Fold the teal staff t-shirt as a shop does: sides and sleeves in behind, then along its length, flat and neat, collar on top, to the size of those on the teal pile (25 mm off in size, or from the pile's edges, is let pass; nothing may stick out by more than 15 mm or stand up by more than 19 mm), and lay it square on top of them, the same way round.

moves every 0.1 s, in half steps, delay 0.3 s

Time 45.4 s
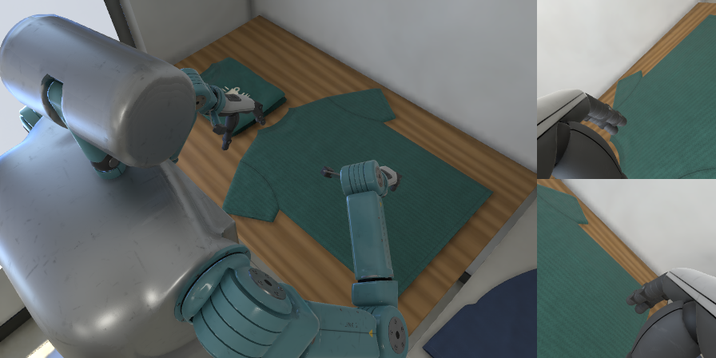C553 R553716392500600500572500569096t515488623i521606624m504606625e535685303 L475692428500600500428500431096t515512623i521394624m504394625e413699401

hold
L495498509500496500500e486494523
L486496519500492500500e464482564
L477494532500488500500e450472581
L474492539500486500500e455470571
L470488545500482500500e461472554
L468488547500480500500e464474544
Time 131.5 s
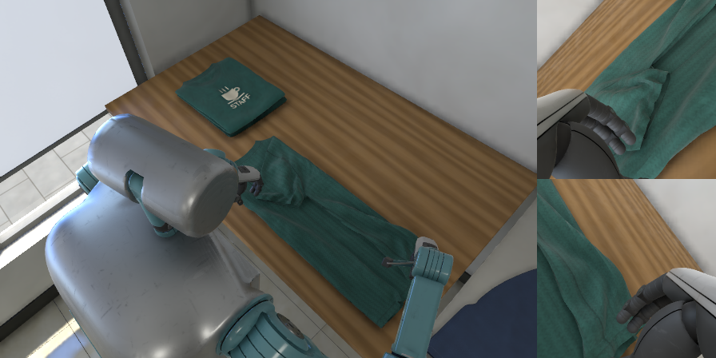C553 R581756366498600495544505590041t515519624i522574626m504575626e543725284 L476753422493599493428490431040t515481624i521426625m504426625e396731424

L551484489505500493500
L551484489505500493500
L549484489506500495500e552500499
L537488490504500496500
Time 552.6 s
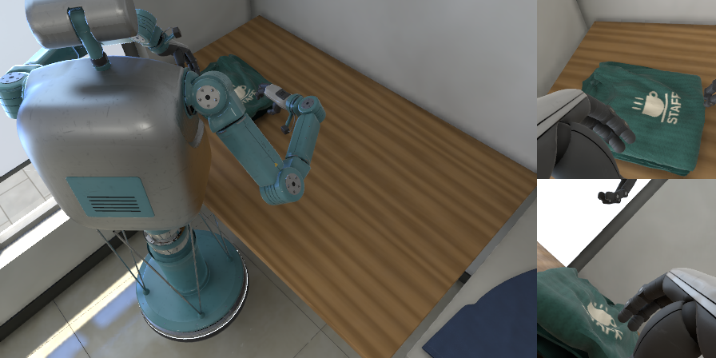C553 R485747513461582542444443560045t515517624i521577625m504577625e502726414 L431713508536586464489466407044t515483624i522424625m504424625e344686522

R503474526489494489500
R503470530489494487500
R503466534489492487500
R504464538489490485500
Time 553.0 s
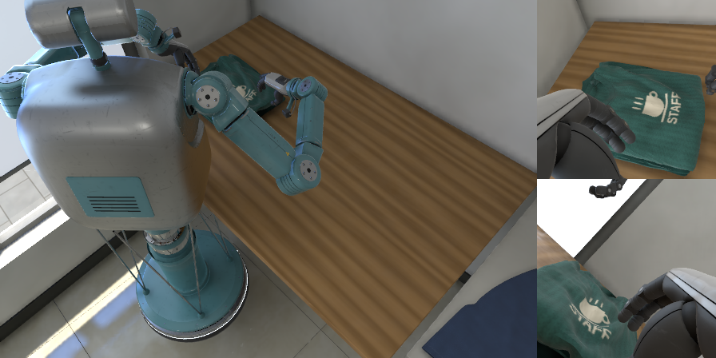C553 R487740517469590532437456564045t515517624i521577625m504577625e512720419 L431713508536586464489466407044t515483624i522424625m504424625e344686522

R504462542486490483500
R504458542484490481500
R504456544484490481500
R504456544484490481500
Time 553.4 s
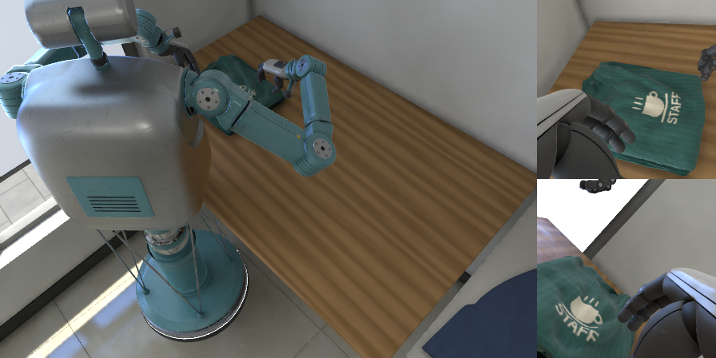C553 R488734524477594523430467563045t515517624i521577625m504577625e522710432 L431713508536586464489466407044t515483624i522424625m504424625e344686522

R506460540486492483500
R507466533489494485500e506464562
R505470532489492487500e488514567
R501466536487490487500e476532585
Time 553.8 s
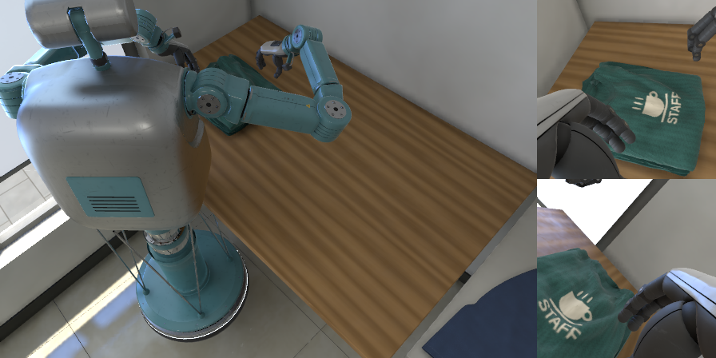C553 R489725533490599509422487561045t515517624i521577625m504577625e531691448 L431713508536586464489466407044t515483624i522424625m504424625e344686522

R502460542486490483500e471520595
R502458542486490481500e471500593
R502460540486492483500
R501464536489492485500
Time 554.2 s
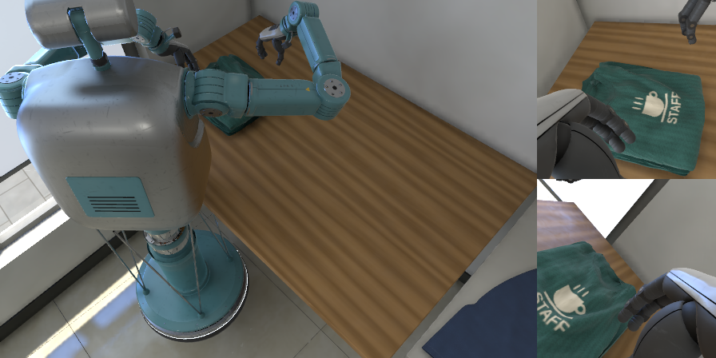C553 R491719538498600500418498557045t515517624i521576625m504577625e527694464 L431713508536586464489466407044t515483624i522424625m504424625e344686522

R503468532490492485500
R503472528491494487500
R502476522491494491500
R499486514495496494500
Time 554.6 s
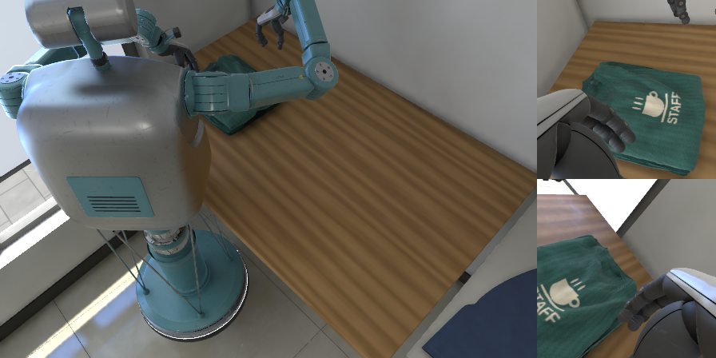C553 R492711547511599490415515550045t515517624i521576625m504577625e520692480 L431713508536586464489466407044t515483624i522424625m504424625e344686522

hold
hold
hold
hold
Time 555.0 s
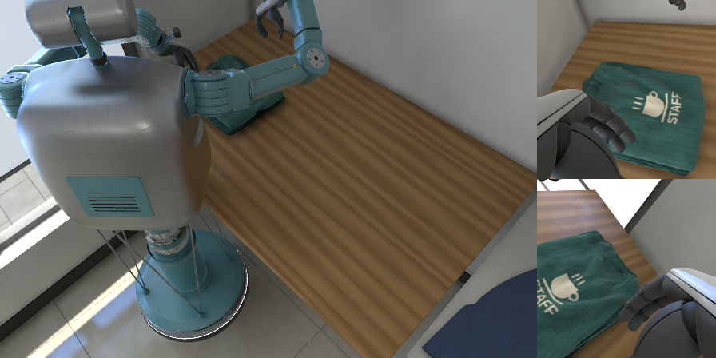C553 R492707550516598487414521547045t515517624i521576625m504577625e517689487 L431713508536586464489466407044t515483624i522424625m504424625e344686522

R493506507500502500500 L497504508500498502500
R483514514502504500500 L494510517502494504500e492486503
R474520521502506502500 L490516523503490506500e488474505
R470522521502506502500 L491516527505488506500e490478505
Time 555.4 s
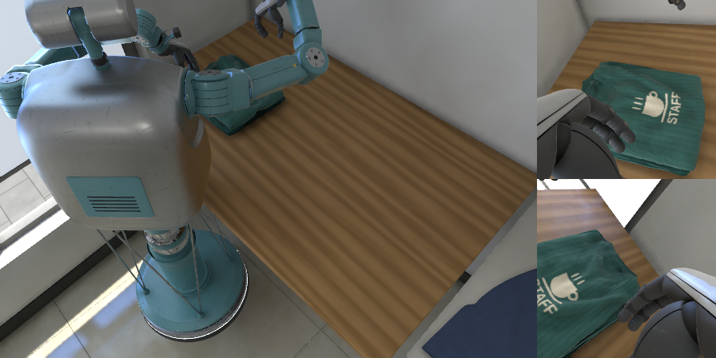C553 R491708550516598487415521548045t515517624i521576625m504577625e517689487 L430713509536586465490466406044t515483624i522424625m504424625e344686522

R468526525502508502500 L489518529505488508500
R464528528502508502500 L487522531505486510500
R461530530504508502500 L485524536505486510500
R459530530504508502500 L486524538505484510500
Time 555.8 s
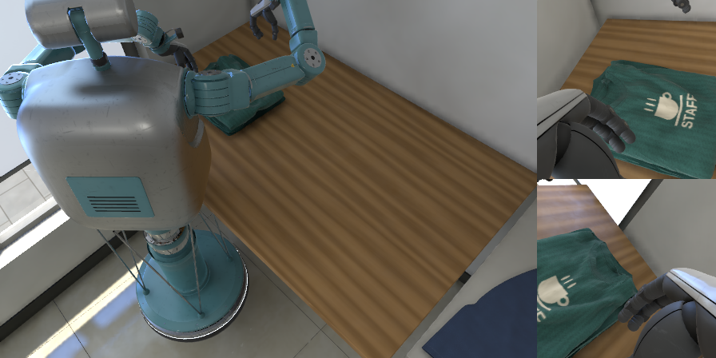C553 R485713555515598487417519553045t515517624i521576625m504577625e514692489 L428717514534589470500469405044t515483624i522424625m504424625e342683523

R459532532504510502500 L486524538505484510500
R457534534502510504500 L486526540507482511500
R457534534504510504500 L486526540507482511500
R455534533504510502500 L486526540507484511500
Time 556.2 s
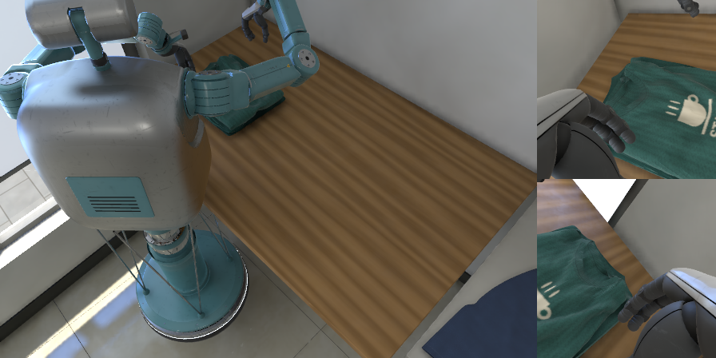C553 R476720562513599489421517558045t515517624i521576625m504577625e510696493 L425722523531592477512472405044t515483624i522424625m504424625e342683523

R457532532504510502500 L486526540505484510500
R459532532504508502500 L486526538505484510500
R461532530504508502500 L487524535505484510500
R463530528502508502500 L489522533505486510500
